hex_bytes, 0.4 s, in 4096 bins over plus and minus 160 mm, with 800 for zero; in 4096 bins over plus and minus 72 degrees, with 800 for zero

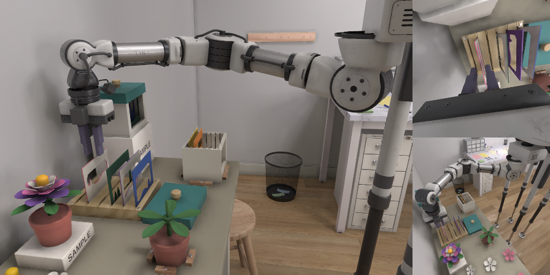R -280 292 697, 0 100 -1, 99 0 -17, 20. Base. Camera 433, -1 36 93, 100 3 0

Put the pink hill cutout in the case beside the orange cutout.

7FC8048CA800800800FFF800800800
